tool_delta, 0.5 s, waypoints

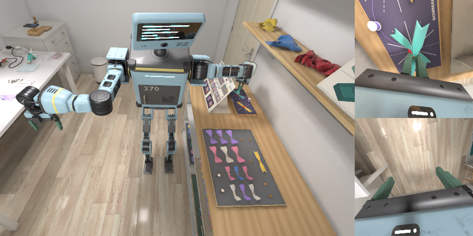R -624 742 645, 0 100 0, 100 0 6, 110. L 641 888 1362, -1 100 0, -90 0 44, 11. Base. Camera 969, 6 69 72, 100 -8 0

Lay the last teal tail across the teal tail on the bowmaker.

R500500500 L501500504500500500496 B500500500
